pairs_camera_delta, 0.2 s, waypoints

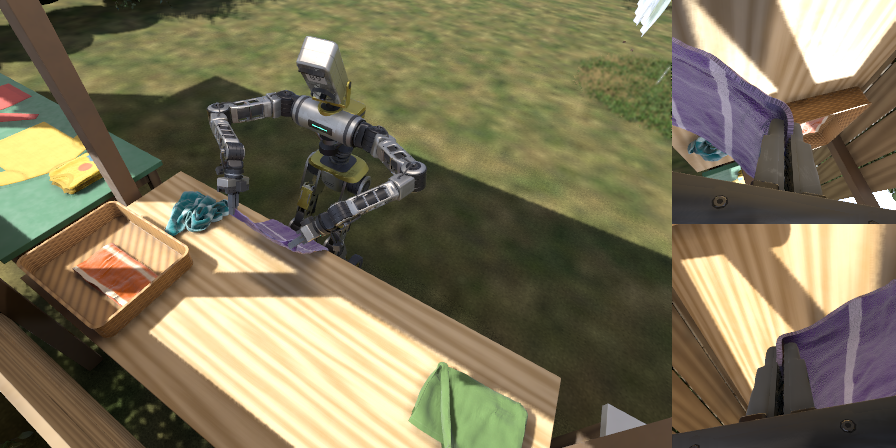R -367 -47 1203, -10 96 27, 43 -21 88, 3. L -143 68 1120, -74 47 48, -43 21 -88, 3. Base. Camera 1936, 6 -66 -75

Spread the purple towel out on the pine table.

R: position x=-22 y=+49 z=-4 rotation rx=-4.7 ry=-2.5 rz=+1.8 grip=+1 | L: position x=-22 y=+49 z=-4 rotation rx=-4.5 ry=-2.3 rz=+1.9 grip=+1 | base forward=+0 left=+0 turn_left=+0.0
